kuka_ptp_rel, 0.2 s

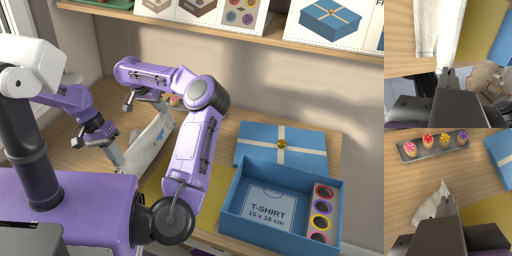R joints 125 17 56 83 -49 -104 112, 593 -151 125, 28 -41 -87, -44 -86 27, 4. L joints 155 12 47 119 14 -48 31, 331 -56 124, -16 -45 -88, -30 -82 48, 3. Torso joints 566. Base. Camera -364 -311 841, 77 4 -64, 7 -100 1

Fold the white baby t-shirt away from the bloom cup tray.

R: PTP_REL {A1 -1.22, A2 -1.66, A3 -0.29, A4 -1.63, A5 0.12, A6 0.51, A7 -0.05}
R: GRIP(3.6)
L: PTP_REL {A1 -2.85, A2 3.06, A3 -1.17, A4 1.49, A5 -1.01, A6 2.48, A7 -3.76}
L: GRIP(0.0)
